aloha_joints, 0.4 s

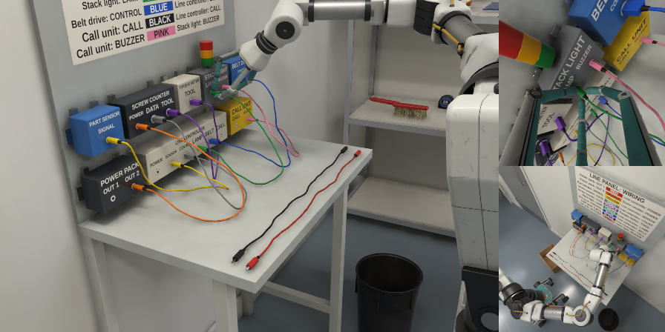R joints 121 54 -111 82 -97 46 28, 818 -296 204, 73 8 -68, -68 -7 -73, 20, tips 0 -17 200, 13 8 199, -14 8 199. Torso joints 246. Base. Camera -55 759 584, 54 -73 -41, -81 -58 -4
[2.117, 0.941, -1.945, 1.435, -1.685, 0.804, 0.482, 0.11, 0.000, -0.017, 0.200, 0.013, 0.008, 0.199, -0.014, 0.008, 0.199, 0.246, 0.000, 0.000, 0.000]

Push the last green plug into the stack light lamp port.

[2.165, 0.971, -1.973, 1.490, -1.690, 0.815, 0.505, 0.07, 0.000, -0.014, 0.199, 0.011, 0.006, 0.199, -0.011, 0.007, 0.199, 0.246, 0.000, 0.000, 0.000]
